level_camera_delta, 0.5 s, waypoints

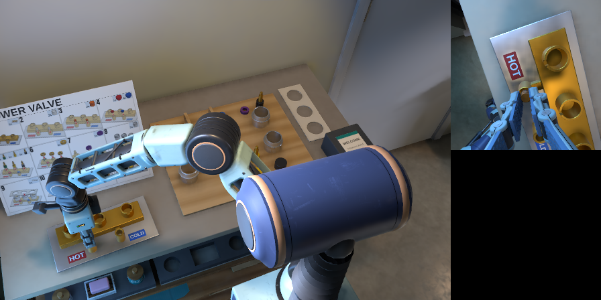R -301 1125 563, 0 100 0, -36 0 93, 13. Base. Camera 1193, 4 79 61, 100 -5 0

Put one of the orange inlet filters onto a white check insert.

R500502500500501500495 B500500500
